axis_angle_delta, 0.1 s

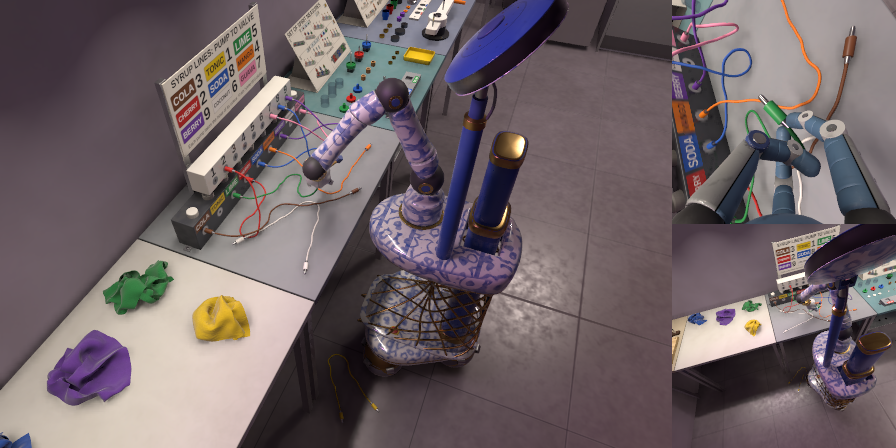R 435 33 955, 22 -61 -76, -38 67 -64, 18, tips 0 28 101, 10 6 146, -10 5 147. Base. Camera -143 1226 2169, 27 -62 -74, -92 -39 -1

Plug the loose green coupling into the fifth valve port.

position: 5.2 -1.1 3.0; rotation: -0.27 -0.06 0.96 22.9; gripper: 0.2; thumb: 0.0 0.0 0.0; index: -0.8 -0.1 -0.4; middle: 0.9 -0.1 -0.4
